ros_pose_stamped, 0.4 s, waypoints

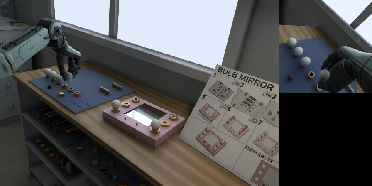R 526 188 84, 1 0 -100, 93 36 1, 26, tips 19 32 148, 31 77 150, 8 79 150, -13 51 68. Base. Camera -21 -716 498, 69 58 -43, 67 -74 9
pose: {position: {x: 0.5257, y: 0.1880, z: 0.0836}, orientation: {x: 0.567, y: 0.823, z: 0.002, w: 0.002}}
gripper: {position: 0.0263}
thumb: {thumb_x: 0.0191, thumb_y: 0.0324, thumb_z: 0.1485}
index: {index_x: 0.0309, index_y: 0.0769, index_z: 0.1499}
middle: {middle_x: 0.0084, middle_y: 0.0787, middle_z: 0.1497}
ring: {ring_x: -0.0134, ring_y: 0.0512, ring_z: 0.0675}
base: {forward: 0.0000, left: 0.0000, turn_left: 0.000}

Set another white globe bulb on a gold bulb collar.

pose: {position: {x: 0.5430, y: 0.1023, z: 0.0977}, orientation: {x: 0.444, y: 0.896, z: 0.002, w: 0.000}}
gripper: {position: 0.0113}
thumb: {thumb_x: 0.0211, thumb_y: 0.0468, thumb_z: 0.1454}
index: {index_x: 0.0299, index_y: 0.0689, index_z: 0.1479}
middle: {middle_x: 0.0078, middle_y: 0.0723, middle_z: 0.1478}
ring: {ring_x: -0.0134, ring_y: 0.0508, ring_z: 0.0677}
